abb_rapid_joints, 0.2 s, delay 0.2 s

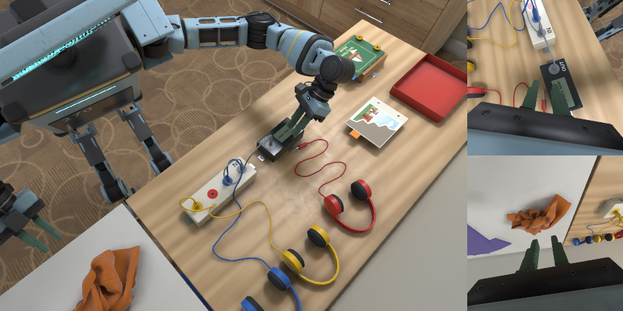R joints 149 65 -98 136 -101 71 -124, 478 -219 200, 55 20 -81, -34 94 0, 25. L joints 99 73 -52 75 114 -100 73, 502 482 123, 0 -56 -83, -93 31 -21, 25. Torso joints 304. Base. Camera 874 49 902, -43 25 -86, 54 84 -3
T_ROB_R: MoveAbsJ [148.8,64.6,-98.1,135.8,-100.8,70.8,-124.4], vmax, fine, tool0;
T_ROB_R: g_MoveTo 25.0;
T_ROB_L: MoveAbsJ [98.8,72.6,-52.5,74.9,113.5,-99.7,73.4], vmax, fine, tool0;
T_ROB_L: g_MoveTo 25.5;
Set_torso [303.8];
Set_base [0.0,0.0,0.0];

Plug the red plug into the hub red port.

T_ROB_L: MoveAbsJ [106.8,58.0,-57.4,44.1,102.4,-111.5,74.3], vmax, fine, tool0;
